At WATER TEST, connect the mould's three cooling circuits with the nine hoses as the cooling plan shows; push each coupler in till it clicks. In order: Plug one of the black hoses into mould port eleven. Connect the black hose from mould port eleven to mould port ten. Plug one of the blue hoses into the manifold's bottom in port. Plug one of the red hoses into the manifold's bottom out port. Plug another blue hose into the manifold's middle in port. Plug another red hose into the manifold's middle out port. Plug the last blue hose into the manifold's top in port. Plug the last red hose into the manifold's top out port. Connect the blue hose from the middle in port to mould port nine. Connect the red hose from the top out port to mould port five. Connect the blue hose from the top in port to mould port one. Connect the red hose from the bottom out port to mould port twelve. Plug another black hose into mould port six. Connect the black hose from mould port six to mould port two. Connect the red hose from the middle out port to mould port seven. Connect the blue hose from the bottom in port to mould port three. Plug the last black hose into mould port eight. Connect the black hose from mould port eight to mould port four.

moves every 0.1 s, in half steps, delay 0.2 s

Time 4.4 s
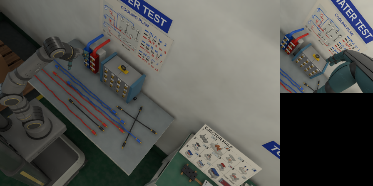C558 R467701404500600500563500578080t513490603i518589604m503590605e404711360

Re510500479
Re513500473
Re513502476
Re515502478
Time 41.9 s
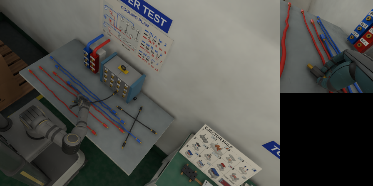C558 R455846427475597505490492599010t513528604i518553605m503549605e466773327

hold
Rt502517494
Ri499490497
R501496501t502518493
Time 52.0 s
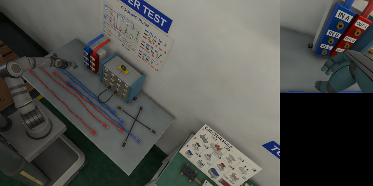C558 R430826492486595528591501542024t513521604i518557605m503558605e382740408

R383508592507452493500
R389514586509456495500
R405524574507466496500
R426532559506474497500
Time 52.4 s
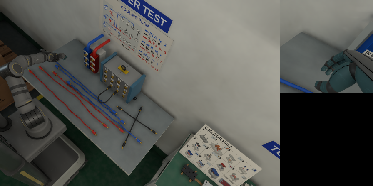C558 R408827508482595526573495568024t513521604i518557605m503558605e381745411

R451538538503484500500
R474538522503490500500
R491528508
hold
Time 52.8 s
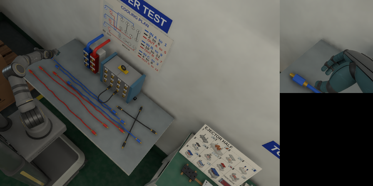C558 R397834517481595526564493576024t513521604i518557605m503558605e380754415

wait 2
R503498500
hold
R496506507
R484518518
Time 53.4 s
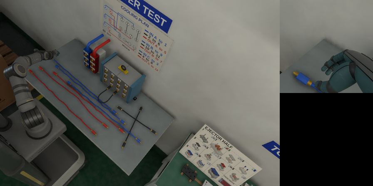C558 R397835517480595526564492577024t513521604i518557605m503558605e381755416

R477532522
R478540518
R487540510
R496534504
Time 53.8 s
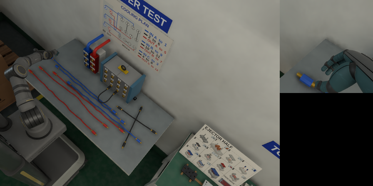C558 R394839520481595526564492577024t513521604i518557605m503558605e379762418

R500528500
R500522500
R501516499
R503508500
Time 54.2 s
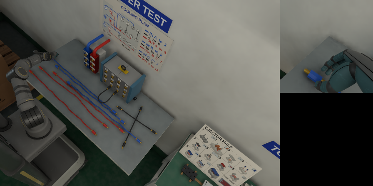C558 R393845521481595526564492577024t513521604i518557605m503558605e379767419

hold
hold
hold
Rt500504500i500495500m500495500
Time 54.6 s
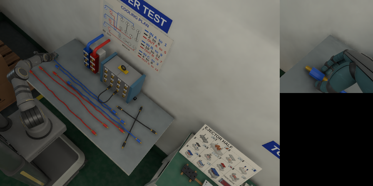C558 R393847521480595526564492577024t513521604i518557605m503558605e379768419

hold
Rt500504500i500495500
Rt500504500i500495500m500495500
Rt500499500i500495500m500495500
Ri500500499
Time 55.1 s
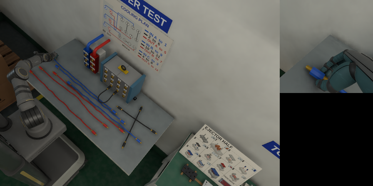C558 R393847521480595526564492577016t513524604i518552606m503553605e379767419

Ri500500499m500495500
Rm500495500
Rm500495500
Ri500501500m500494500
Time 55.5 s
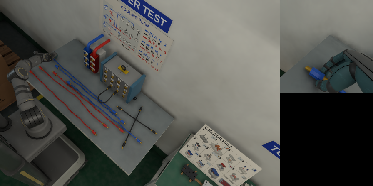C558 R393847521481594526564492577015t513522604i518552605m503548606e379767419

Rt500509498i499496499m500497498
Rt501517495i499491497m500495497
Rt502523492i499487495m501493495
hold
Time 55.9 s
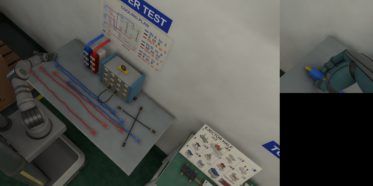C558 R393847521481594526564492577011t513524604i517550605m503547606e379767419

hold
Rm500492496
R501492499t502520493i500488496
R503476497
R513456490499508501500t501518494i499489496
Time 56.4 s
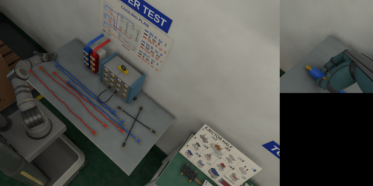C558 R393847521480594526564492577010t513526604i517550604m504547606e379767419

R526438481498522504500t501515496i499491497m500493497
R543438464496540507500
R564448448494556508500
R578464437494566511500t501517495i499490497m501492497
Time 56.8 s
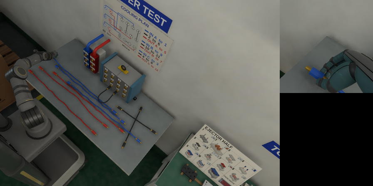C558 R395839519481594527569493572010t513525604i518550605m503547606e377761416

R584478434495572513500t501519493i499488496m501491496
R582486433497574514500t502522492i499487495e475512485
R579492435497576514500t502523491i499486494m500490495
R579496435498576516500
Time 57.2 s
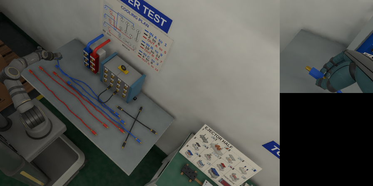C558 R408833508486594531592501539010t513525605i517550605m504546606e371760411

R578498437500576514500
R579500435502576514500
R581500434504576513500
R586502440505574511500
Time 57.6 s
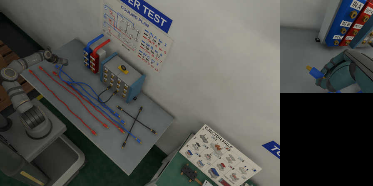C558 R422832497492593536599511494009t514526605i516550605m503545606e370761411

R593506450505572511500
R593510473507564510500t500517495i501490497m501493497
R585512505507550507500
R569512529504534504500t500519494i501488496m501492497
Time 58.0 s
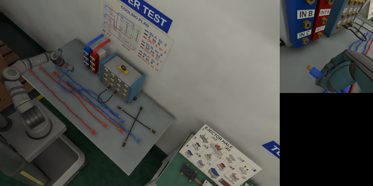C558 R438833487503591541585519451009t514526605i516550605m503545606e376763416

R553510538t501522492i500486495m501491496
R535506531t501524491i500484494m501489495
hold
R507498504
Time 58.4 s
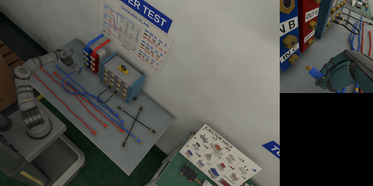C558 R450835492508591541573522436009t514525605i517549605m504546606e387768422

Rt500519494i498489496m499491496
hold
hold
hold
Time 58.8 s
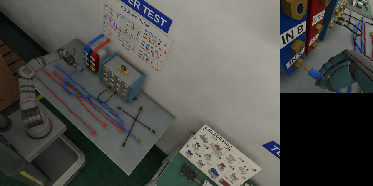C558 R451835493508591541574522436010t514525605i519549606m505546607e388769423

hold
hold
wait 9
R508498503501492499500
R514496509503484497500
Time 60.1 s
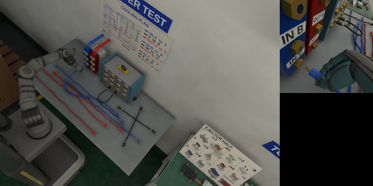C558 R451835493508591542574523436010t514525605i518549606m504545607e388769423

R515496510
R513498507501492499500
R510498507
R508498506
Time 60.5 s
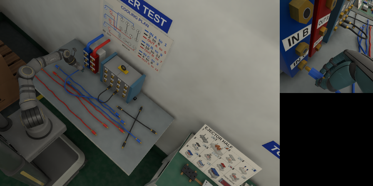C558 R453835495506590543578522442010t514525605i518549606m504545607e388768423

R508498506
R507500507
R506500506
Rt501522492i499487495m500490495
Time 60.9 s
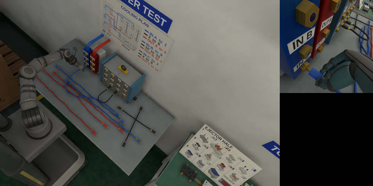C558 R454835496506590543579522442010t513524605i518549606m504545607e390769424

Rt502524491i499486494
Rt502526490i499485493m501489494
hold
Ri500485494
R507498504
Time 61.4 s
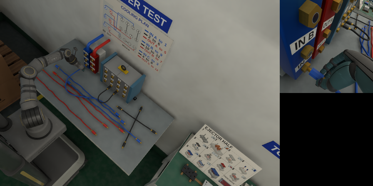C558 R454835496506590543579522442009t513525605i516548605m504545607e390769424

R508498509
R511498512
R511498512
R512498516
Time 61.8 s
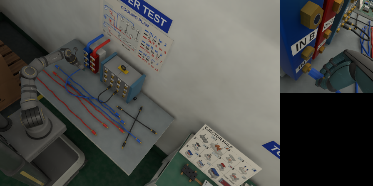C558 R455835497506590543578522442009t513525605i518548605m505545607e392769424

R512498519
R514498520
R512498522
R508496520
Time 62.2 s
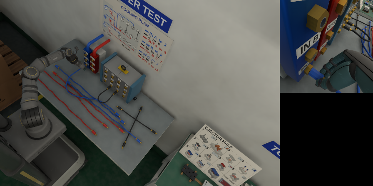C558 R456835498506590542578522442009t513525605i518548605m505545607e394770425

hold
R503498509
R500498500e480498494
R500498497
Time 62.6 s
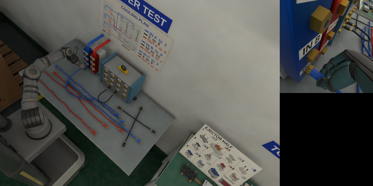C558 R456835498506591542578522441009t512525605i518548606m505546607e395771425

hold
R500498500
R501498501
hold
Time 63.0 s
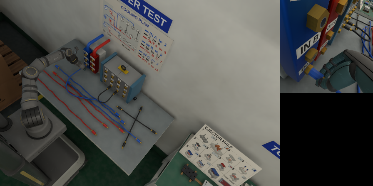C558 R456835498506590543578522442009t513525605i518548606m505546607e392771425

Rt501520494i499489496m499491496
Rt500507499i500496499m499497499
Rt500499500i500501500m500501500
Rt500499500i500501500m501501500
Rt500498499i500502499m501502499
Rt500498499i500502499m501502499
Rt500495499i500505499m501507499
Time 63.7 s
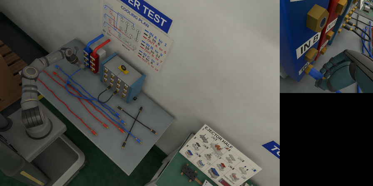C558 R456835498506590543579522442014t513523605i518551606m505548607e392771425

Ri499508500m500512499
Rt500499500i500506500m499513498
Ri500503500m498506499
R500496497t500502500m498500500
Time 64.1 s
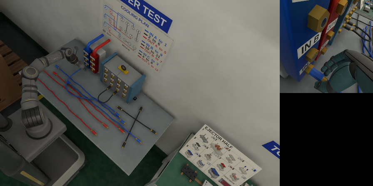C558 R456835498506590543579522442026t513519604i518558605m505558605e392771425

R490478487
R481458474500494500500
R468450461499480499500m500499500
R462456454496464496500
